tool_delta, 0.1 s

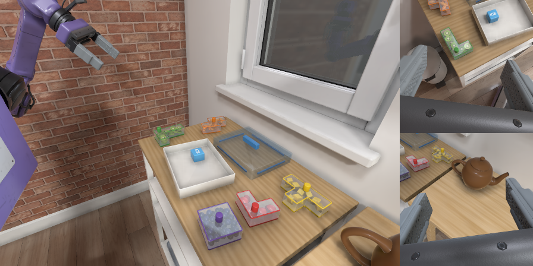R 122 107 -119, 47 37 80, 87 -35 -34, 94. L -287 109 637, 71 70 0, -12 13 -98, 94. Base. Camera 425, 0 51 86, 100 1 0

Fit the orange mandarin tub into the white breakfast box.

R500500500 L524460574503488490500 B500500500
